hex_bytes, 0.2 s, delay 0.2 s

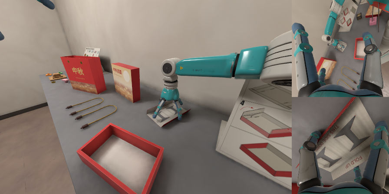R 116 300 389, 5 100 -7, 57 -9 -82, 117, tips 0 -66 124, 93 0 111, 0 64 126, -94 0 110. L -211 -85 226, 83 55 9, 17 -10 -98, 126, tips 0 73 123, 95 0 110, 0 -73 123, -96 0 109. Base. Head -8 29. Camera 318, 0 49 87, 100 0 0

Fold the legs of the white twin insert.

8008008008008008004D48008177F77E48008178008017F383680081E800800800800800800000800800800800800800800800800800800800800800800800800
